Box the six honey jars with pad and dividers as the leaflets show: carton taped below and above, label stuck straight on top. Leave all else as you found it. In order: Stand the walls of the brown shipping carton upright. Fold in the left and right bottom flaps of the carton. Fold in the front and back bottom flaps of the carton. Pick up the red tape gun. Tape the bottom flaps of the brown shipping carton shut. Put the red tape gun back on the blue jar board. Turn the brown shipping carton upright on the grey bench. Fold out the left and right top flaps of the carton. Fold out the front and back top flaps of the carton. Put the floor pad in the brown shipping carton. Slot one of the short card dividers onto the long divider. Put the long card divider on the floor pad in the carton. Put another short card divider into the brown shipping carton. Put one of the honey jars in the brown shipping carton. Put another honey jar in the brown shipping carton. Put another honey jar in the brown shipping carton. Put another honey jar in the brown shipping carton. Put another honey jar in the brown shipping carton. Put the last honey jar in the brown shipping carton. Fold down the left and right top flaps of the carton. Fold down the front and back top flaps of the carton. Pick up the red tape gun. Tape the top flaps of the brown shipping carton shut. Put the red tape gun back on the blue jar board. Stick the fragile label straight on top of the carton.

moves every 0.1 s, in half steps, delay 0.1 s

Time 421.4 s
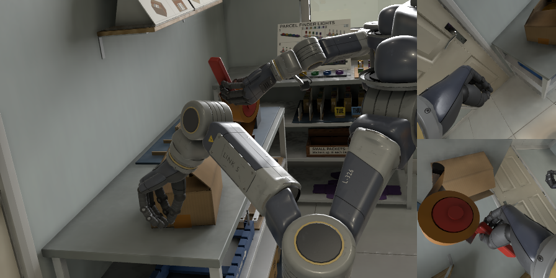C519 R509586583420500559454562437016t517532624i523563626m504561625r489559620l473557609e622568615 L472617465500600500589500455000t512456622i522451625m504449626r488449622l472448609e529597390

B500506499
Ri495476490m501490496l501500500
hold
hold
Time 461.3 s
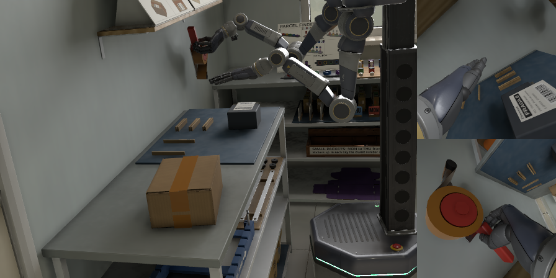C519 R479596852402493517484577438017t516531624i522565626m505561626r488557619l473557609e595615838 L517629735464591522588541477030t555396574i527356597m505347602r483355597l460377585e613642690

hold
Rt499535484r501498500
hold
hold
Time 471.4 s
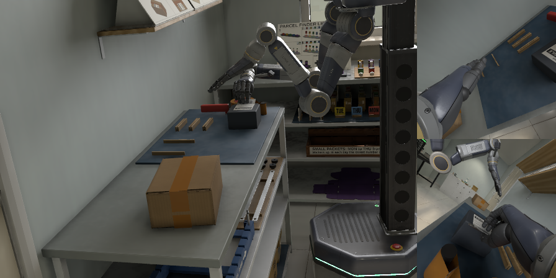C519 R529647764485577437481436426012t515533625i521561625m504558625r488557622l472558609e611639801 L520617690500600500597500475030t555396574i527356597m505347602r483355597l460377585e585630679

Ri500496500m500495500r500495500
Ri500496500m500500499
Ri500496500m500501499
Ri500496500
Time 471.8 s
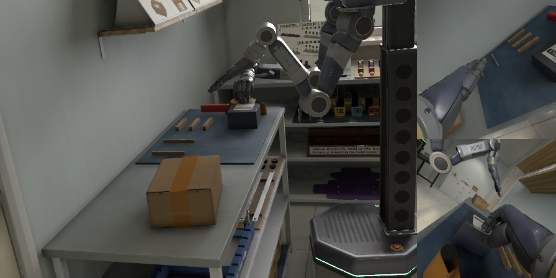C519 R529647764485576437481436426009t515531625i521556625m504554626r488552622l472553609e611639801 L520617690500600500597500475030t555396574i527356597m505347602r483355597l460377585e585630679

Ri500495500
Rt501510498i500497499m500498500l500499500
Rt502518495i499494497m500496499r500498499
Rt502523492i499491495m500495498r500496498
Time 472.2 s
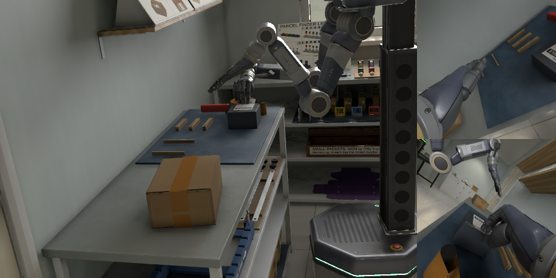C519 R529647764485576437481435426007t515532625i521553626m504555625r488551622l472553609e611639801 L520617690500600500597500475030t555396574i527356597m505347602r483355597l460377585e585630679

Ri499490495m500495497
Rt501515495i499491496l501498500
Rt501508498i499495498m500496498
Rt501504499i500497499m500498499r501497499
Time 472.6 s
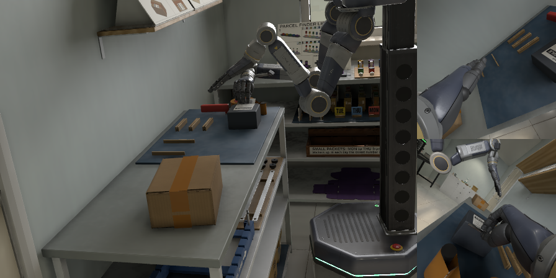C519 R529647765485576437482435426001t515537624i521553625m504554625r487552622l472552609e611639801 L520617690500600500597500475030t555396574i527356597m505347602r483355597l460377585e585630679

Rm500498500
hold
R502498497
R500482493
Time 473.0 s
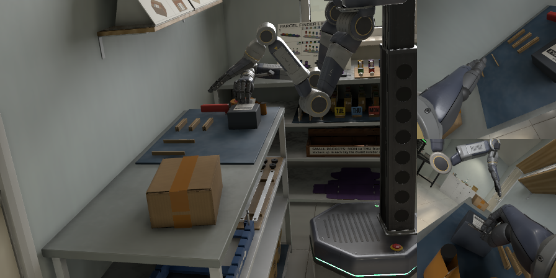C519 R529647765485576437482435426003t515536624i521553625m504554625r487551622l473551609e611639801 L520617690500600500597500475030t555396574i527356597m505347602r483355597l460377585e585630679

R499462487t500506498
R497448479t501509498i500499500
R496450473i500499500
R495452475t501506498i500496499m500499499
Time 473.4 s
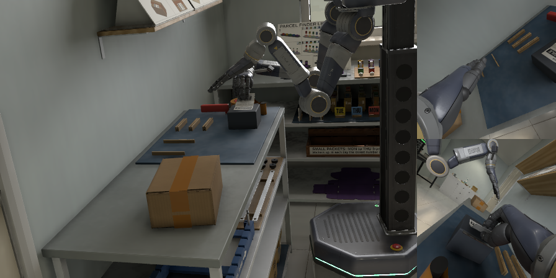C519 R529640762485577438481436426000t515539623i521551624m504552625r488549621l473551609e610638800 L520617690500600500597500475030t555396574i527356597m505347602r483355597l460377585e585630679

R496454478t500507498i499494498m500498499l500499500
R497454476t501508498i499494498m500497499
R497454476t501509497i499494498
R497454479t501511496i500493497m501496498
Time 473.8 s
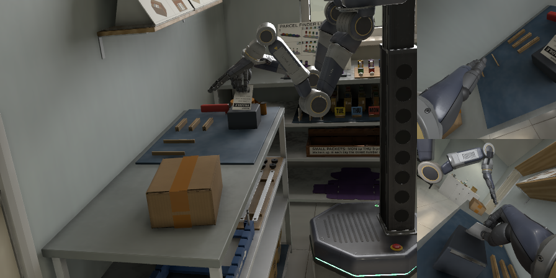C519 R527630757485577438481436426000t515539624i521551625m504552625r488549621l473550609e606637800 L520617690500600500597500475030t555396574i527356597m505347602r483355597l460377585e585630679

R498452482t501512496i500491497l500499500
R499450487t501513495i499491496
R497450491497500501500t501514495i499491496m500496498r500499500
R477452480488492504500t502515494i499490495m500495498
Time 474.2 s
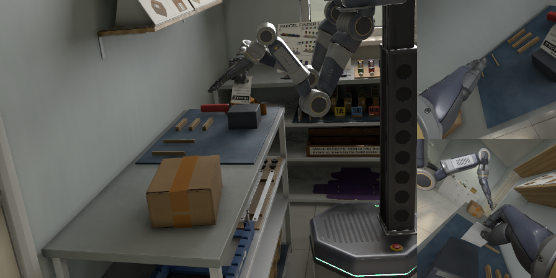C519 R526619752485577438481436426000t515540624i521550625m504552624r488549621l473549609e601635800 L520617689500600500597500475030t555396574i527356597m505347602r483355597l460377585e585630679

R458456466478486504500t502516494
R448460459473484504500
R451462462475484505500t502517493i498489495r500499499
R473476476485490504500
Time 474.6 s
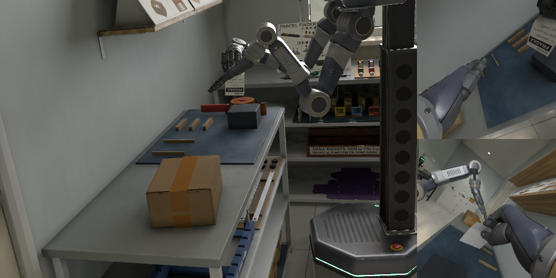C519 R518609746489567426489426434000t516540624i522550624m504552625r488548621l473549609e591629798 L520618690500600500597500475030t555396574i527356597m505347602r483355597l460377585e585630679

hold
hold
R503498502
hold
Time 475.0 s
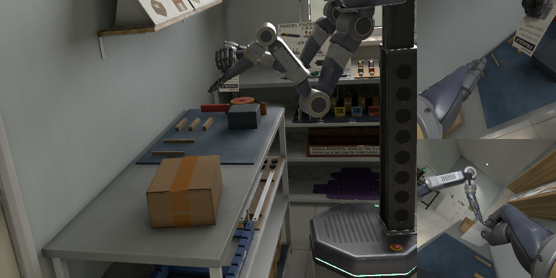C519 R515606742492562422493421439000t515540623i520550625m504552625r488547620l473549609e587626797 L520617689500600500597500475030t555396574i527356597m505347602r483355597l460377585e585630679

B500503500
B501509500
B502516500
B502522500
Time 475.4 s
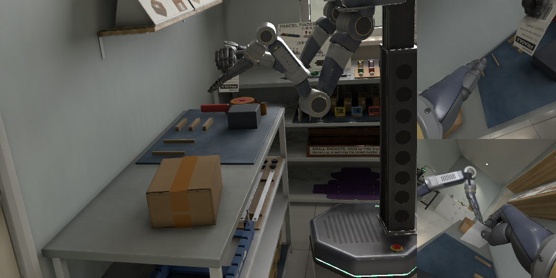C519 R514606741491561422493421439000t515540623i520550625m504552625r488547620l473549609e587625795 L520617689500600500597500475030t555396574i527356597m505347602r483355597l460377585e585630677

B503528500
B504534499
B504539499
B504544500
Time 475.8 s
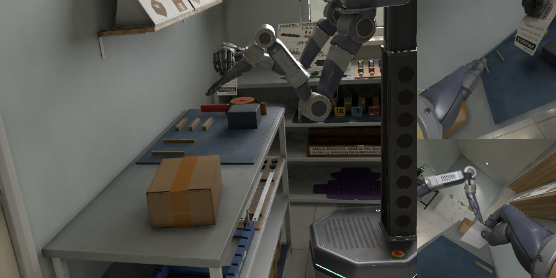C519 R512606729491562422493421439000t515540623i520550625m504552625r488547620l473549609e584626783 L517617676500600500597500475030t555396574i527356597m505347602r483355597l460377585e582630666

B505549500
Ri499487495 B505554500
B506557499
B506560499
